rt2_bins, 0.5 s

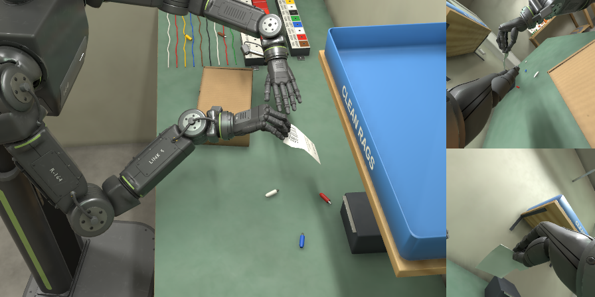R 605 -50 1051, 86 3 -50, 50 2 86, 0, tips 12 33 104, 18 42 105, 4 45 104, -10 41 102, -23 40 92. L 591 140 954, 8 -32 -94, -22 92 -33, 25, tips 47 -87 62, 22 -121 81, 3 -129 86, -15 -122 82, -34 -105 70. Base. Camera 543 -870 1835, -6 69 -72, 100 9 0

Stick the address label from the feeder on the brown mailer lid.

0 121 136 128 128 128 126 255 128 128 128 128 128 128 128 128 128 128 128 128 128 128 128 128 128 128 128 128 128 176 128 128 128 128 128 128 128 128 128 128 128 128 128 128 128 128 128 128
